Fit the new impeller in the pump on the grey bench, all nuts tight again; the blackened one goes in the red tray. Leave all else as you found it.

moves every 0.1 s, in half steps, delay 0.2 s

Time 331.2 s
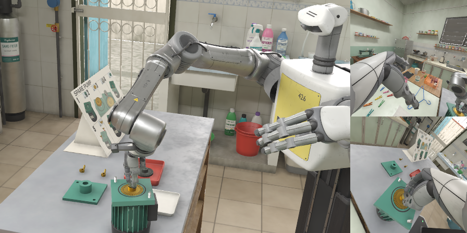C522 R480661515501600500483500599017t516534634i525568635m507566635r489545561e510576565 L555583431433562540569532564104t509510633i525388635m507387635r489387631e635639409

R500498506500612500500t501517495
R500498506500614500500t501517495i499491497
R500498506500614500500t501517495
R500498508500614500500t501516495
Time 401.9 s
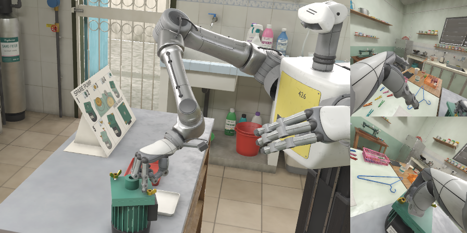C522 R488661508477594475418468453000t522547587i519551634m506547580r489543572e503564596 L555583431433562541569532564104t509510633i525388635m507387635r489387631e636639410

R504498504
Ri500498499
hold
R506498506
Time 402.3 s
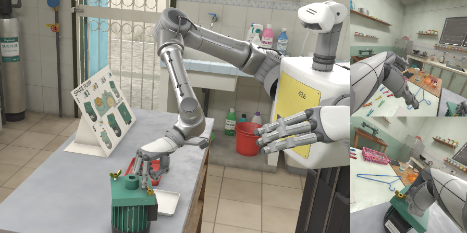C522 R489661509477594475418468453000t522547587i518555635m506547580r489543572e503564596 L555583431433562541569532564104t509510633i525388635m507387635r489387631e636640410

R512498512i499501501
R520498514i499501501
R526498512i500498499
R532500502i501495499
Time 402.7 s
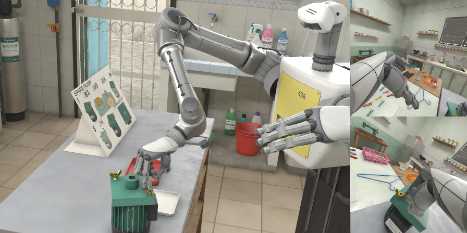C522 R491661511477594475418467453000t522547587i517558636m506547580r489543572e503564597 L555583431433562541569532564104t509510633i525388635m507387635r489387631e636640410

R538500490i501492498
R532498474i501491498
R518498458i501493498
R496498456i501493498
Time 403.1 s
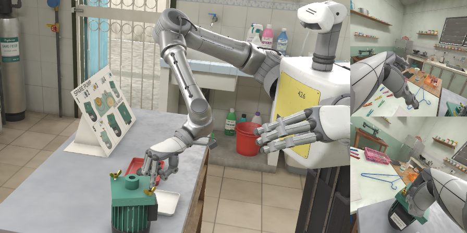C522 R497661509477594475418468453000t522547587i518553635m506547580r489543572e503564593 L555583432433562540569533564104t509510633i525388635m507387635r489387631e636640410

R476498466
R462498486e502502496
R456498506i499503501
R462498526i499504502
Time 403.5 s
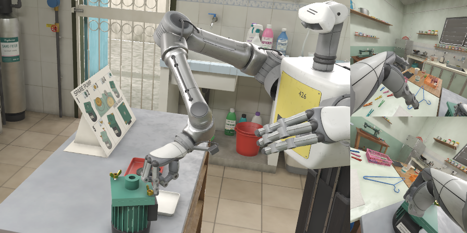C522 R494662501477594476418468453000t522547587i520544632m506547580r489543572e504565588 L555583431433562541569532564104t509510633i525388635m507387635r489387631e636639410

R474498542i499506502
R494498548i499507503
R514500548i499505502
R532500534
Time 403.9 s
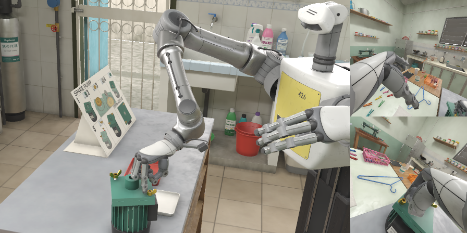C522 R488661506477594475418468453000t522547587i519550634m506547580r489543572e503565593 L555583431433562541569532564104t509510633i525388635m507387635r489387631e636639410

R544500514
R544498492i500496499
R536498474
R520498466i501495498
